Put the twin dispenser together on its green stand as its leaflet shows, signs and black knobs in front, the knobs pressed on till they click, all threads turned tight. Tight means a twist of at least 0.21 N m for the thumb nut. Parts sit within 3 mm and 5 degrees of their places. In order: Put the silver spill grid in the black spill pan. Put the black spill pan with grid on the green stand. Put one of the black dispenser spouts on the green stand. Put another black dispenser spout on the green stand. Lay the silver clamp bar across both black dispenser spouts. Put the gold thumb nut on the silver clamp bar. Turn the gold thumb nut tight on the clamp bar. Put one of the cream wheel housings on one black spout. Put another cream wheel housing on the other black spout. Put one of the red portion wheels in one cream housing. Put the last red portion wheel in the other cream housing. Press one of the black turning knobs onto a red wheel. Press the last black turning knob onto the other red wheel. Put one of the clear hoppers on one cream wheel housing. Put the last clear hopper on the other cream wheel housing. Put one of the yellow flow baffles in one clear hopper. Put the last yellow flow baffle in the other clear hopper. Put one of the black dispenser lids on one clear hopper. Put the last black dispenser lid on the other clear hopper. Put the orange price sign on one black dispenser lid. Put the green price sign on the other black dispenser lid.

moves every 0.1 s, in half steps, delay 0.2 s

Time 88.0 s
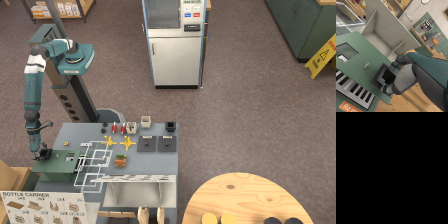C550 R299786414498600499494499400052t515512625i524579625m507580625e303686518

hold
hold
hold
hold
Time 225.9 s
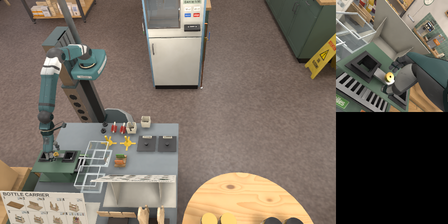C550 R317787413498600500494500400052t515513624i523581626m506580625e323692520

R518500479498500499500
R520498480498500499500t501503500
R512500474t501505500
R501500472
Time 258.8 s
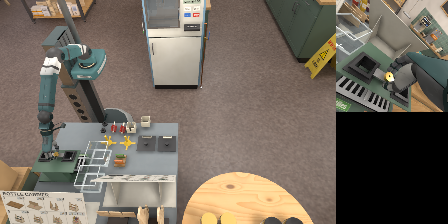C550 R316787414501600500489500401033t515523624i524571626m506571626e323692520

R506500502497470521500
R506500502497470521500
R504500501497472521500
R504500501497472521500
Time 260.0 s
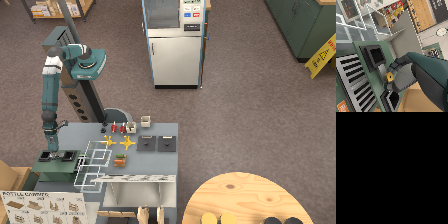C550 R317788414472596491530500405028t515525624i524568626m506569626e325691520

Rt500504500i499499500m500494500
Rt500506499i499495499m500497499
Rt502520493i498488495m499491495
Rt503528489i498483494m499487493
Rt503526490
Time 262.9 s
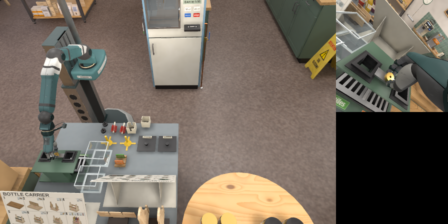C550 R317788414499600500493500400016t509531623i524561625m505563625e323693520

R493498502497528482500
R496498502497526482500t517537482i496479491m501484492
R497498500498518487500
hold
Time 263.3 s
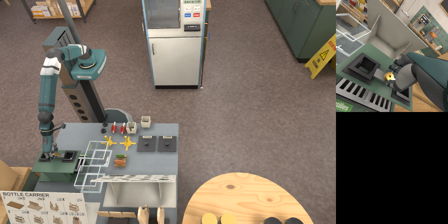C550 R316788414507600499481500402015t509531623i525562626m504560624e322692520

Rt519536482i494478490m501485493
hold
hold
R500498500497512492500
R499498502493522483500t520536481i494477489
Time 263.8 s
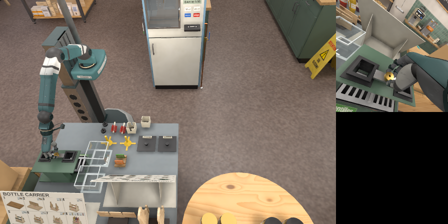C550 R316788414512599497474500403014t509532623i526562626m504560624e322692520

R497498503492528479500
R497498500493526481500
R498498499495518488500t522535482i493475489
hold
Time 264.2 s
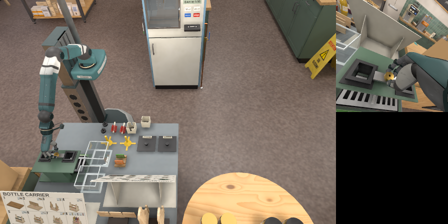C550 R316788414519598492463500407013t508533622i527562626m504560624e322691521

Ri495475489
R505498497498502499500t509534484i502477491
hold
R514498493
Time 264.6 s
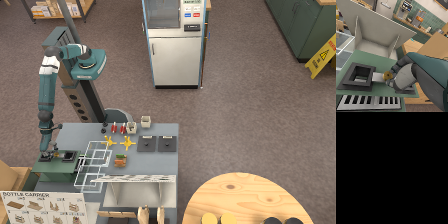C550 R315788414524597489456500410012t512533623i520564626m504554622e321690521

Rt508522491i498482494m500499500
Rt504507498i500494499m500499500
R511498494t501498500i501501500m500501500
Rt501496500i501503499m500503500
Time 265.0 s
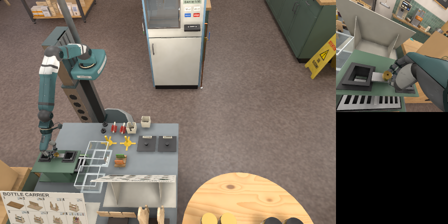C550 R315788415524596488456500410003t508538621i522565626m505547618e321690522

Rt501495500i500504499m500506500
Rt505482502i500514499m500525505
Rt506480502m500530507
Rt505487502i501505500m501532509
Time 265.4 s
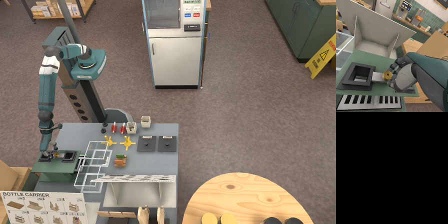C550 R315788415524596489456500410010t508534621i523568626m505548617e321690522

Rt502496501m502532506
Rt501501501i500497500m502509502
R497496503m501496501
R496480502m500491500
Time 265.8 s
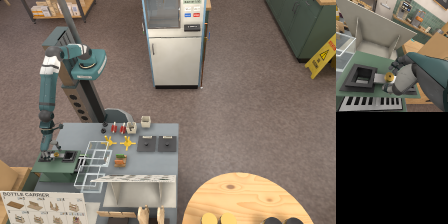C550 R317788414524596488456500410048t514516624i524578626m505582625e322690521

R498462499m500494500
R500452500
R502452501
R504472501
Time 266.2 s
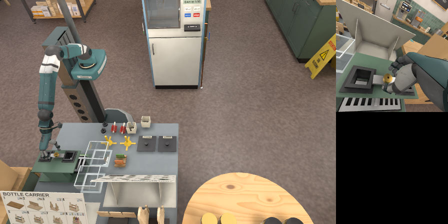C550 R316784414524596488456500410044t515518624i524577625m506577625e322689523

R503488500
hold
hold
hold
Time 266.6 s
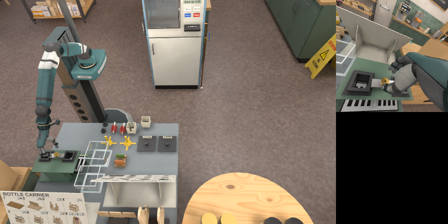C550 R316777414524596488456500410044t515518624i524577625m506577625e322686525

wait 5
R502500501
hold
hold
hold
R504500544t500488500i500512500m500512500
R507500589t500485500i500515500m500515500
R507504613500498503500
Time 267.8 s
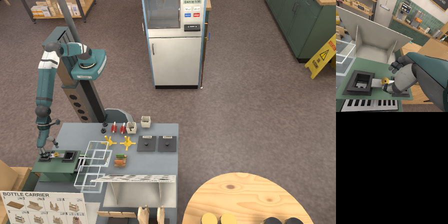C550 R316778414524596488456500410045t515517625i524577625m506577625e322685525

R507514613502496504500
R507526607505492507500
R505534606505490510500
R502542603505486512500
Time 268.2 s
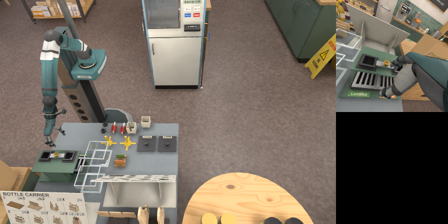C550 R318780437522597488458499409073t515503625i524591625m506591625e323673535

R502548600507484514500
R502552598508482515500
R502552598507484514500
R501552599507484514500
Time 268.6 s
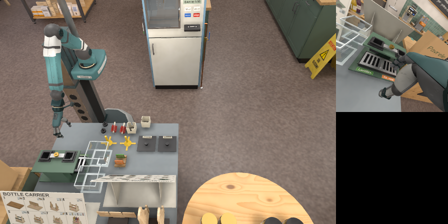C550 R318789458515599493467498406074t515503624i524591625m506591625e323668542

R501552599507484514500
R502552598507482514500
R504548592505484512500
R501530559503490508500
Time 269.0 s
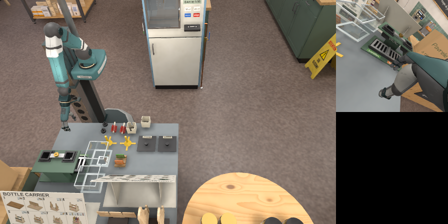C550 R318798476506600497477499403074t515503624i524591625m506591625e323666544

R500512524503496503500
hold
hold
hold
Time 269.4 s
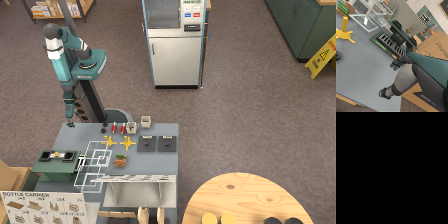C550 R318805489500600500485500401074t515503624i524591625m506591625e322667543

hold
B502500500
B510500501
B521500503
B533500505
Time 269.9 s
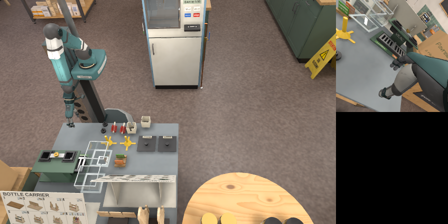C550 R318804489500600500485501401074t515503624i524591625m506591625e322667543

B543500506
B551500507
B558500508
B564501509
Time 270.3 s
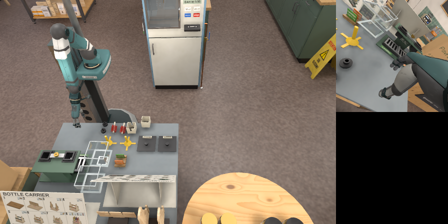C550 R329804488500600500486501401074t515503624i524591625m506591625e335667542

B569501510
B571501509
B571500508
B568500509
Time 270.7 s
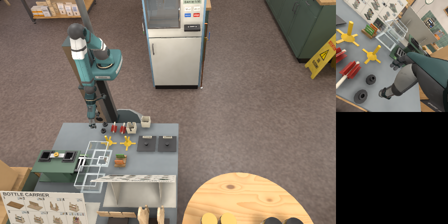C550 R360804486500600501489501401074t515503624i524591625m506591625e362667540

B564501510
B559501510
B551500506
B542500504
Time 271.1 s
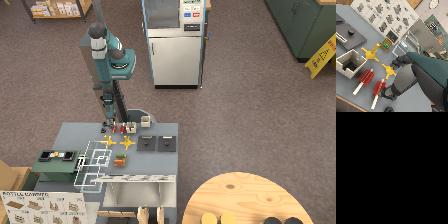C550 R387805484500600501491501400074t515503624i524591625m506591625e392667538

B531500505
B521500504
hold
hold
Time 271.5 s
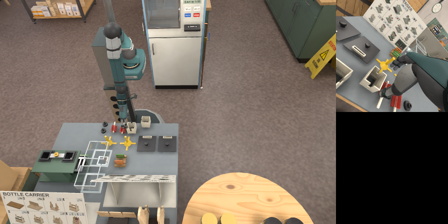C550 R411805484500600501493501400074t515503624i524591625m506591625e411667538

hold
hold
hold
R504516501
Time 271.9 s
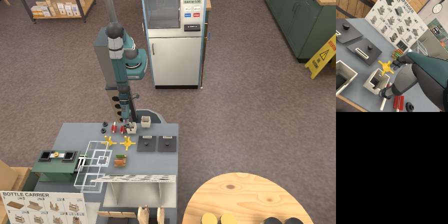C550 R413804484500600501493501400074t515503624i524591625m506591625e413667538

R509530502500498500500
R509524502
hold
R500500500
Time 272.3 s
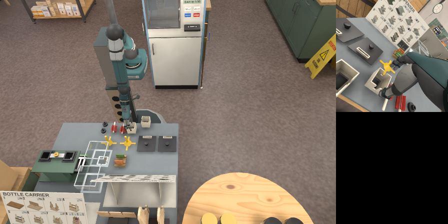C550 R414807484500600501494501400074t515503624i524591625m506591625e413669535

hold
hold
hold
hold
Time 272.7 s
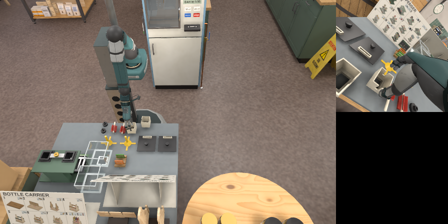C550 R415809484500600501494501400074t515503624i524591625m506591625e413670534

R500526500
R503554500497500500500
R503566500
R503562500
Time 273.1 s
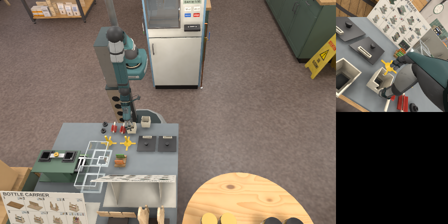C550 R415809484500600500494500400074t515503624i524591625m506591625e413672532

R500548500
R500532500
R500516500
hold
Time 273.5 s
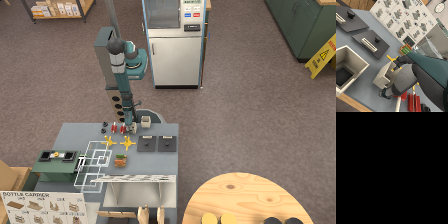C550 R415823484501600500495500400074t515503624i524591625m506591625e413683522

hold
Rt500505500i500495500m500495500
hold
Ri500495500m500495500
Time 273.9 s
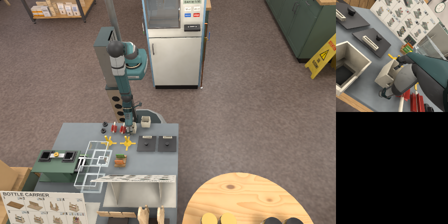C550 R415825484501600499495499400074t515503624i524591625m506591625e413685520

Rt500504500i500495500m500495500
Rt500504500i500495500m500495500
Rt500504500i500495500m500495500
Rt500504500i500495500m500495500
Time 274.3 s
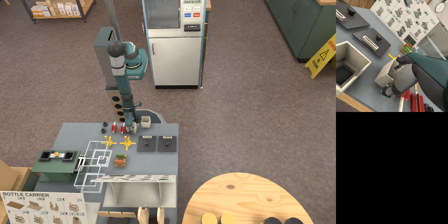C550 R415825484501600499495499400061t515508624i523584625m506584625e413685520

Rt500504500i500495500m500495500
Rt500503500i500499500m500499500
Rt501511499i500496500m500496499
Rt501519498i499493499m500493498
Rt501520498i499491499m500491498
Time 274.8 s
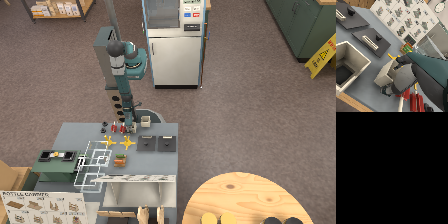C550 R415825484501600499495499400055t515511624i524580626m506580626e413684520

Rt501521497i499489498m500489497
hold
hold
R501470496502498501500
R502440489
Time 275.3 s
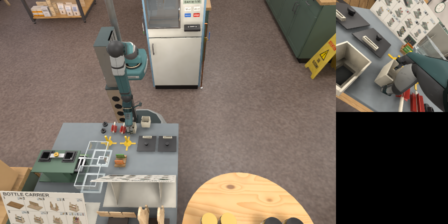C550 R415825484501600499495499400052t515512624i523579625m507580625e413685520

R503420473
R504418456500498500500
R506414442
R507414434500498500500
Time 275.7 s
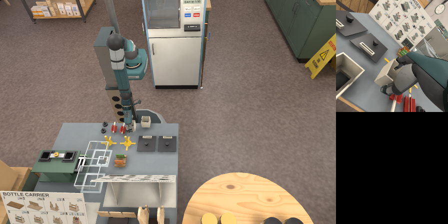C550 R415817482500600500495500400052t515512624i523579625m507580625e414676528

R507416432500498500500
R507422426500498500500
R506430417500498500500
R506438412
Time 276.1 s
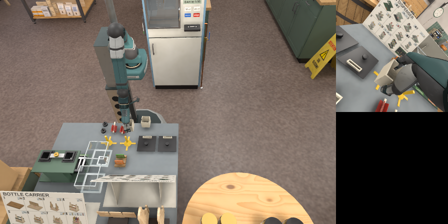C550 R416798468500600500497500400052t515512624i523579625m507580625e415667538

R505444406497498500500
R505450403
R505456400
R505458400500498500500
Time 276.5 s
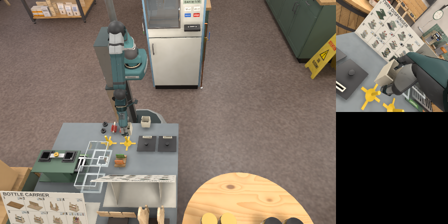C550 R418784450500600500498500400052t515512624i523579625m507580625e415667539

R505458400
R505458409
R503472442
R501490477497500500500
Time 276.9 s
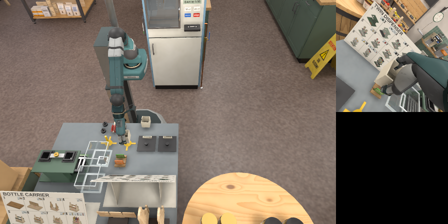C550 R419775430500600500499500400052t515512624i523579625m507580625e416673531

hold
R500500503
hold
B496500500
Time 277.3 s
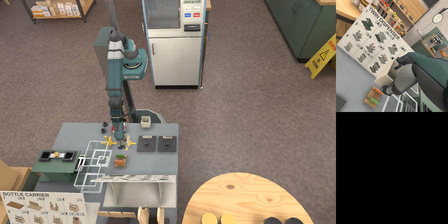C550 R419772422500600499500499400052t515512624i523579625m507580625e416676528

B488500499
B477500499
B468500498
B460500497
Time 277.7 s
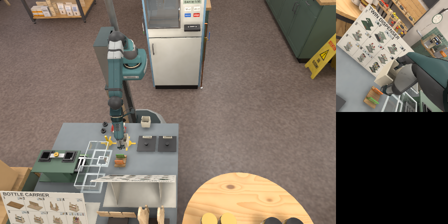C550 R418772422500600499500499400052t515512624i523579625m507580625e414675528

B452500497
B445500497
B439500497
B434500497
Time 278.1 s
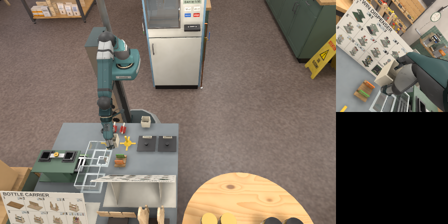C550 R404772423500600499499499400052t515512624i523579625m507580625e398675529

B430500497
B428500497
B427501496
B427501497
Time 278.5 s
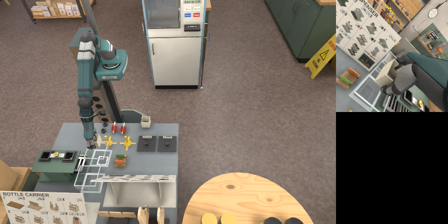C550 R373772423500600499499499400052t515512624i523579625m507580625e371675529

B427500498
B430500500
B434500498
B440500497
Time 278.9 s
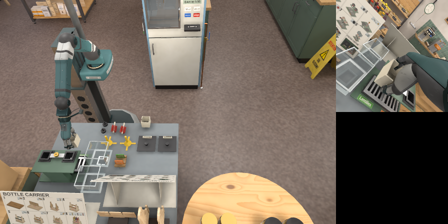C550 R341772425500600499498499400052t515512624i523579625m507580625e340675531

B446500498
B452500498
B460500498
B469500498
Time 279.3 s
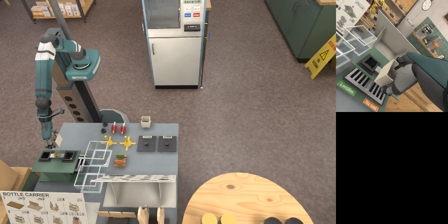C550 R315772426500600499497499400052t515512624i523579625m507580625e315675532

B479500499
B488500500
hold
hold
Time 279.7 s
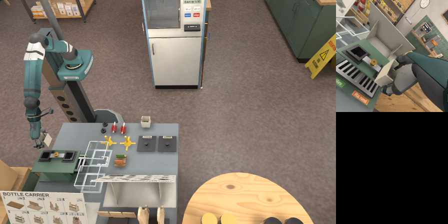C550 R300772426500600499497499400052t515512624i523579625m507580625e301675532

hold
hold
hold
R499520477
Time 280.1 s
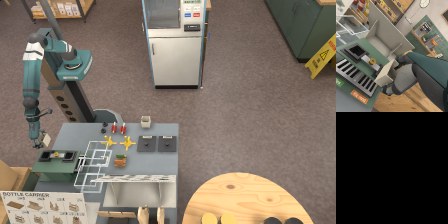C550 R300772426500600499497499400052t515512624i523579625m507580625e300675532

R498540453
R496552441
R498546445498502499500
R499528467
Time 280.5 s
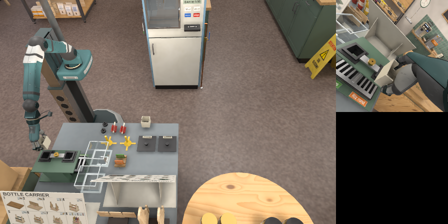C550 R300776422500600499497499400052t515512624i523579625m507580625e300680528

R501510487
hold
R497498500
hold
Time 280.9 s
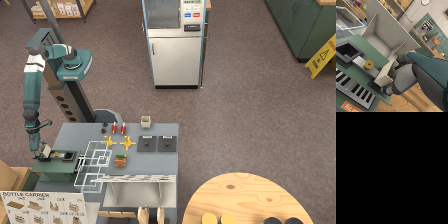C550 R299782414500600499496499400052t515512624i523579625m507580625e299688522

hold
hold
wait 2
R498502499503500500500
R497506497
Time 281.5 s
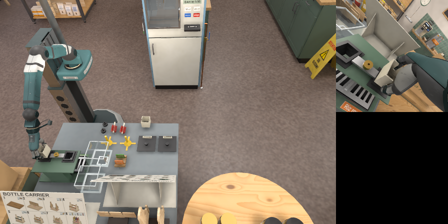C550 R299782414500600499496499400052t515512624i523579625m507580625e299688522

hold
R500504500
R500508500
R500514500
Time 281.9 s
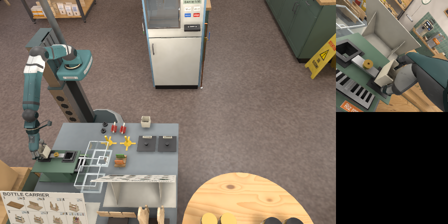C550 R299783414500600500496500400052t515512624i523579625m507580625e299689521

R498516499
R498516499
hold
R500502500
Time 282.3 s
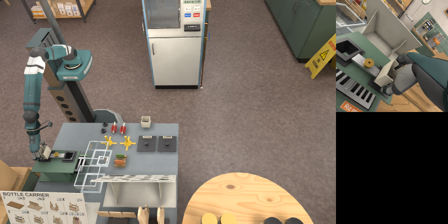C550 R299786414500600500496500400052t515512624i523579625m507580625e299691520

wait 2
Rt500511499i500495500m499495500
Rt501500500i500499500m500499500
Rt500498500i500502500m500502500
Rt500496500i500504500m500504500
Rt500492500i500510500m500510500
hold
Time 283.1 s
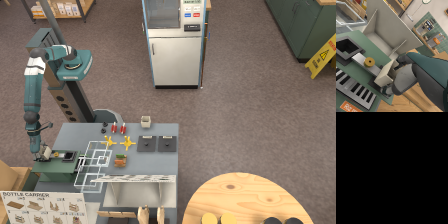C550 R299787414500600500496500400056t515510624i524580625m506581625e299691520

Rt500497500i500505500m500505500
hold
R500480500
R500444500
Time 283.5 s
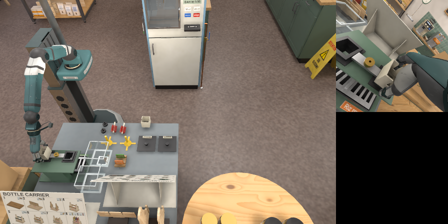C550 R299787414500600500496500400072t515503624i524590625m506590625e299691520

R506418505t500499500i500502500m500502500
R516416512500496500500
R539438529502492501500i500501500
R565468547500486503500
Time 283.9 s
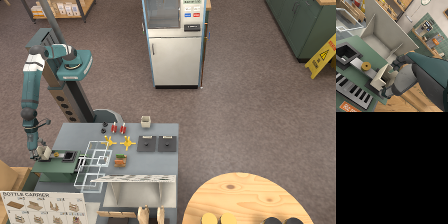C550 R299777414500600500496500400072t515503624i524590625m506590625e299687523

R586490562500482503500
R594498566500480503500
R594500566502478504500
R594500566502478504500
